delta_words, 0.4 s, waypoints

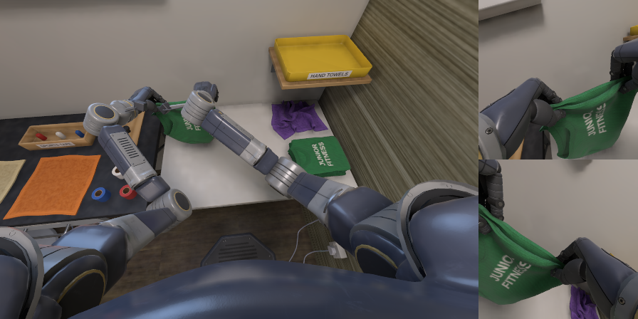R -130 467 518, 1 92 39, -10 -39 92, 1, tips 15 36 125, 22 54 127, 2 51 127, -13 48 122, -28 49 110. L -285 468 502, 38 84 39, 10 39 -92, 2, tips 15 -35 125, 21 -53 126, 1 -52 126, -13 -47 121, -27 -49 109. Base. Head -6 60. Camera 1536, 0 87 50, 100 0 0

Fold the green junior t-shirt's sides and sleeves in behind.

R down 40 near 40 tipnear 1 close 1t506550470i496471485m503483491r500500499l500501500 L down 40 near 40 tipnear 1 close 2t506453472i497528485m504515492r500500500l500500500 B500500500
